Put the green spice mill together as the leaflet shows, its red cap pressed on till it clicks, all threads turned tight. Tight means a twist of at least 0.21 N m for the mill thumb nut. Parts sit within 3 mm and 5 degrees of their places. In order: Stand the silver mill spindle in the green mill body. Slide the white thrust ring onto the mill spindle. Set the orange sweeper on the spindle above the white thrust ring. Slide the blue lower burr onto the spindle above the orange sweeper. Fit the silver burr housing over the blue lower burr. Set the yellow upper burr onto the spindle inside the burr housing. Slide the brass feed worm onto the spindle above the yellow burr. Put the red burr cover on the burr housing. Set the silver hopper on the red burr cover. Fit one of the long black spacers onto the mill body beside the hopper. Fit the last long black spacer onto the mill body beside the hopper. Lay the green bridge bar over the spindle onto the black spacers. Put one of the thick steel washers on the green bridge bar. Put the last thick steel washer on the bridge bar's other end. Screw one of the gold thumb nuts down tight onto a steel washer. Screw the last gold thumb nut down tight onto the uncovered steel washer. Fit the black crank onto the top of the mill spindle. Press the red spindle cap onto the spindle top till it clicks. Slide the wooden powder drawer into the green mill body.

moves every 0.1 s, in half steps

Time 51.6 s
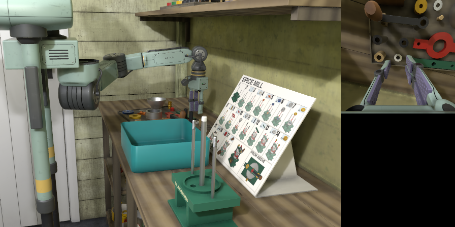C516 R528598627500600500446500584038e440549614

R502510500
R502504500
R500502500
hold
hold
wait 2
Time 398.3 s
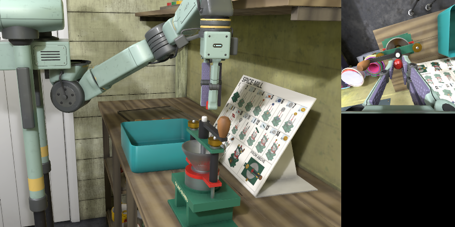C516 R523545435500600500496500600020e494518513

hold
hold
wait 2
R492506499
R486512500
R484514498
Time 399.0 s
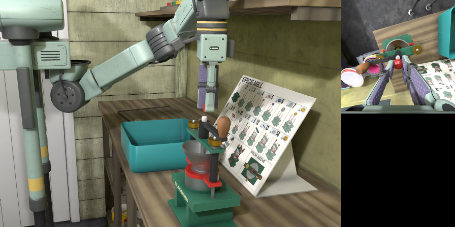C516 R521546435500600500496500600020e494518514

R486512498e499498508
hold
R498504500
R500506500
R500512500
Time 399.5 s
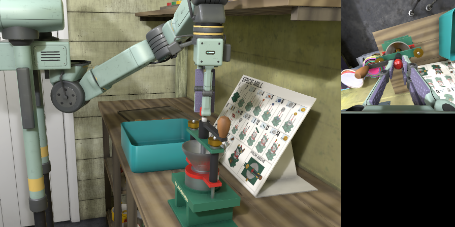C516 R519549434500600500496500600020e495518516

R500514500
R500514500
R500510500
hold
hold
R500500500
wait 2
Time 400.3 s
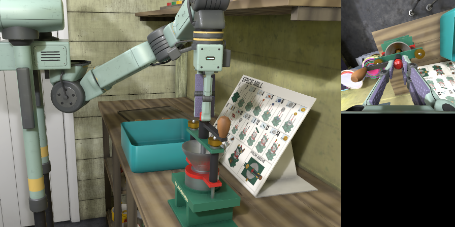C516 R519551434500600500496500600020e495519516

R500500500500500500511
hold
hold
hold
hold
hold
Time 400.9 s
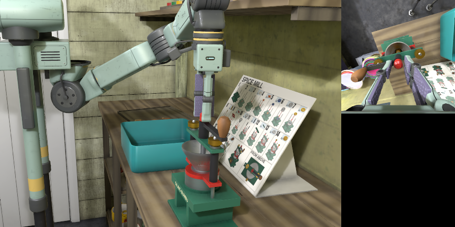C516 R519551434500600500496500600031e495519516

R500496500
R500486500
R498480502
R498480502
R500486502
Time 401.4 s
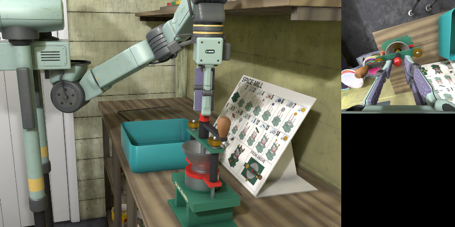C516 R519547435500600500496500600031e495518516

R500494500
hold
R500500500500500500469
hold
hold
hold
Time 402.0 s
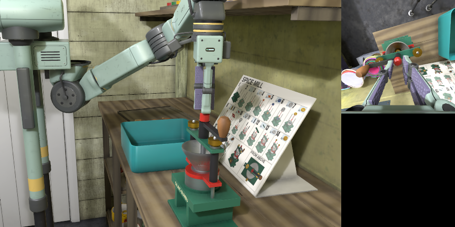C516 R519547435500600500496500600019e494518515

hold
hold
hold
hold
hold
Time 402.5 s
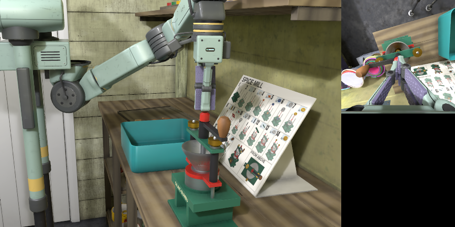C516 R519547435500600500496500600000e494518515

R500502500
hold
hold
R500502500
R500508500
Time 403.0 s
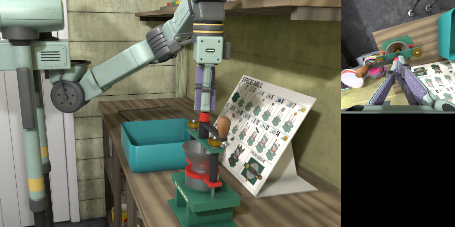C516 R519547435500600500496500600000e495518516

R500514500
R500520500
R500526500
R502534500e505508509
R504538499
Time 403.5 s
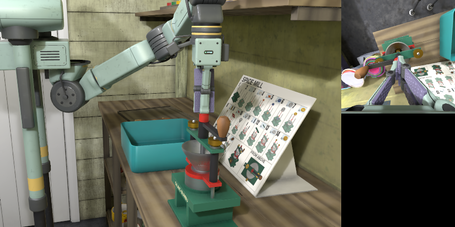C516 R519548435501600499496501600000e495518517

R504540499
hold
hold
R504526499
R504514499
R504498497
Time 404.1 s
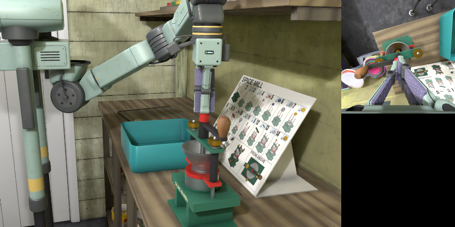C516 R519548435500600500496500600000e495518517

R502480500
R497464506500502500500
R492458519500504500535
R488478548500510500500e498482549
R482498575500516500500e504490586
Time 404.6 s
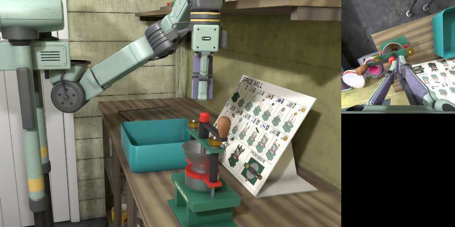C516 R517542441500600500501500600005e494515519

R477510598500520500500e507500608
R472516607500522500500e503510615
R472522605500522502500e499518613
R472528605502522502500e496524607
R472532605502522502500e492532606
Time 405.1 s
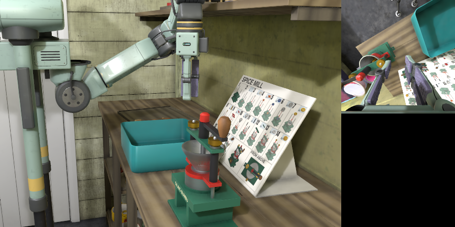C516 R510547469501600500520500598035e494518549

R472534607500522502500e486538605
R472536607500522502500
R472536607502522502500e473542599
R472538607502522502500e451524603
R473536602502522502500e441516599
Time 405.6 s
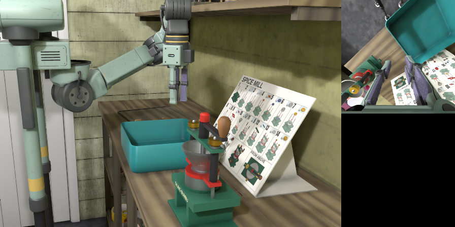C516 R503557496501600500539500592035e487527576

R471536603500522502500e429514598
R472538605500522502500e416512596
R473538602502522500500e409512587
R473536602502522500500e400512580
R472536605502522502500e391510573
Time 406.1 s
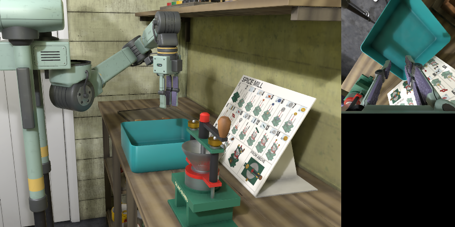C516 R496566524501600500557500582035e464531601

R472536605500522502500e388516566
R473536600500520502500e386518556
R473538602500520500500e379516545
R472538605502522500500e371504532
R473536602502522500500e380510522
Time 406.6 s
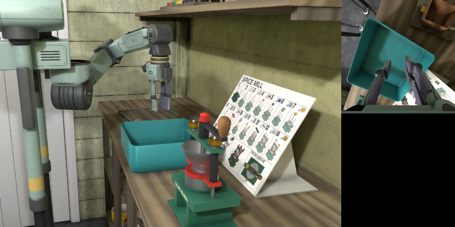C516 R489576551500600500572500569035e432536616

R473536602502522500500e385518516
R473536600502522500500e392520507
R471538603502522502500e393506496
R473538600500522500500e408522494
R475538598502520500500e423534496
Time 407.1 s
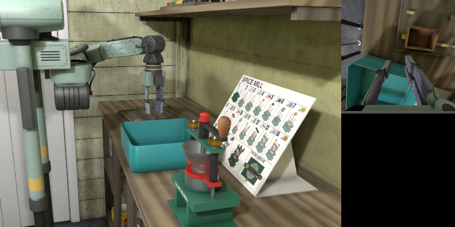C516 R481586578500600499584500554035e403541617

R478536588502518500500e434514489
R483530569502514500500e450500487
R488522548502510500500
R495516525502506500500
R499512510
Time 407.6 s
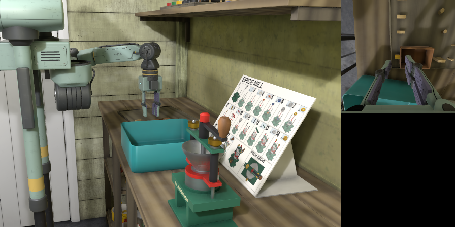C516 R478593592500600500589500545035e392545615

R500510502
R500506500
hold
hold
hold
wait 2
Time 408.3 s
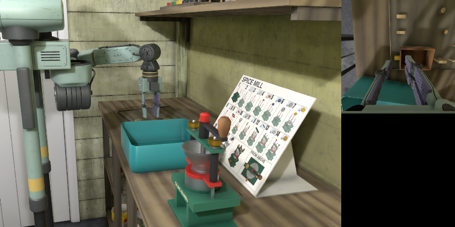C516 R478594592500600500589500545035e392546615

R498514500
R498528500
R498540500
R500544500e500518502
R500538498e500516502
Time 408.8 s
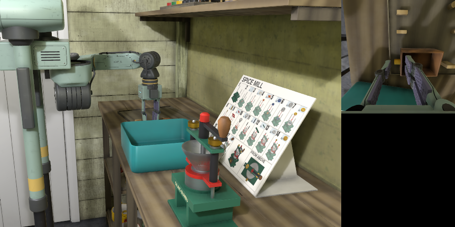C516 R478603592500600500589500545035e391550616

R500528498e498508500
R500520500e498508500
R500512500
R500506500
R500504500
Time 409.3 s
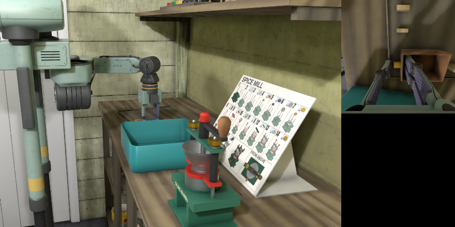C516 R478606592500600500589500546035e391552616

hold
hold
R500500500500500500475
hold
hold
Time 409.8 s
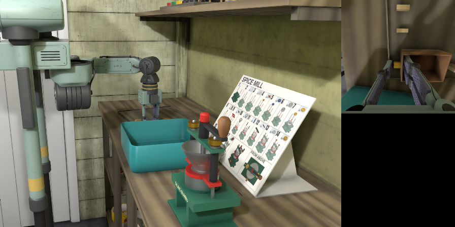C516 R478607592500600500589500545024e391552616

hold
hold
hold
hold
hold
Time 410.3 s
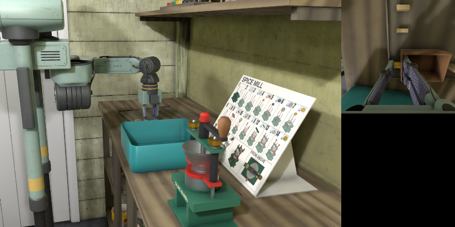C516 R478607592500600500589500545020e391552616

hold
hold
R500480500
R498458498
R496434486
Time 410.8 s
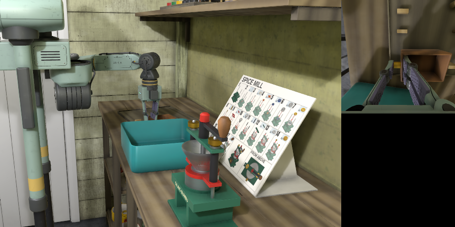C516 R477601592500600500589500545020e391550616

R494420471500502500500e505454493
R489418445e509444491
R482426424e511448490
R478432412498502502500e517450492
R479436408498504502500e521450493
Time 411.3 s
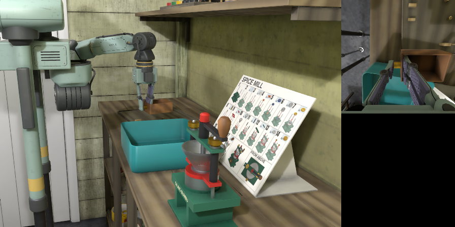C516 R473581574500600501590499544020e393537614

R481442402e527446490
R480450396498502500500e533444488
R482458394498502500500e543448488
R481466392498504500500e568464497
R485474387e595478503
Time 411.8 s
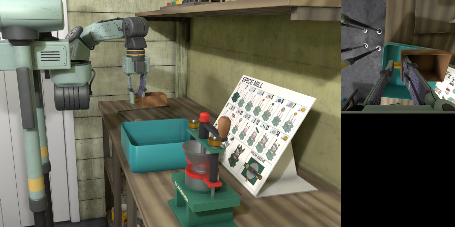C516 R468569547501600502591499541020e404523611

R487482387496502501500e623486502
R488488385496504501500e644490493
R488494385e656490477
R491500386498502502500e662486456
R494504382498504500500e667484433
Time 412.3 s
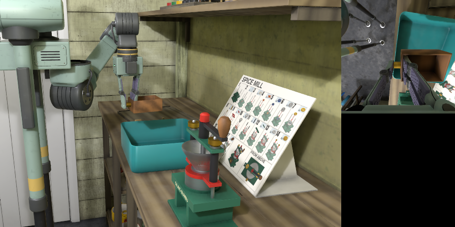C516 R465567517500600501592500539020e441518606

R496510381498504500500e660488416
R498512383e652498401
R501514385498502500500e644508386
R505516384498504500500e631518377
R506518382e621532367
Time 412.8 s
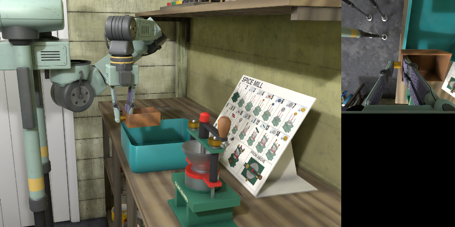C516 R465570487500600501593500536020e479518578

R508520382498504498500e608546360
R511520386e581540366
R513520385498502498500e559534371
R515524387498502498500e544534379
R517528387498504500500
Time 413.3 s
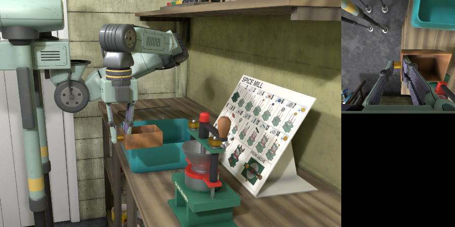C516 R468576457500600501594500534020e499527543

R521534388
R522542394498502498500
R523552400498504498500
R525560404e501526419
R524566412498502498500e498528426
